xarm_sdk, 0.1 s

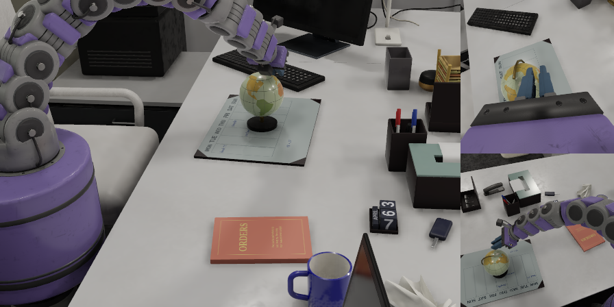R 740 -121 190, 70 29 -65, 38 -93 0, 13. Camera -451 -1176 805, 60 64 -48, 71 -70 -5
arm.set_servo_cartesian([740.4, -121.0, 190.4, -179.7, -49.6, 21.9])
arm.set_gripper_position(121)

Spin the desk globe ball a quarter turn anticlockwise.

arm.set_servo_cartesian([739.7, -120.8, 200.7, -179.6, -49.5, 22.0])
